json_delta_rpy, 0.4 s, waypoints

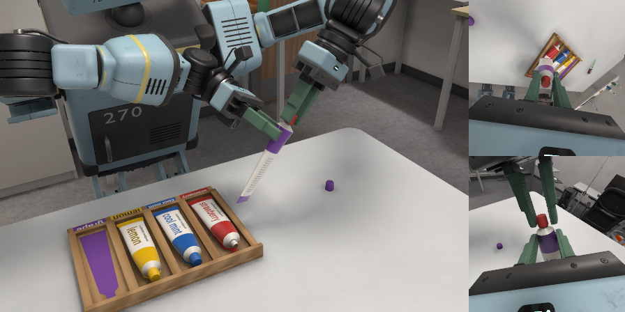R 514 148 179, 84 39 -37, 54 -69 49, 36. L 521 173 210, 0 -58 -81, 41 -74 53, 24. Base. Camera 1117 -204 553, -78 35 -51, 43 90 -5

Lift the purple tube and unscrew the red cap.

{"right": {"position": {"x": -0.3, "y": -0.1, "z": 0.1}, "rotation": {"roll": -0.1, "pitch": -0.1, "yaw": 0.0}, "grip": 0.27}, "left": {"position": {"x": -0.6, "y": 0.2, "z": -0.6}, "rotation": {"roll": 8.5, "pitch": -23.7, "yaw": -38.7}}}
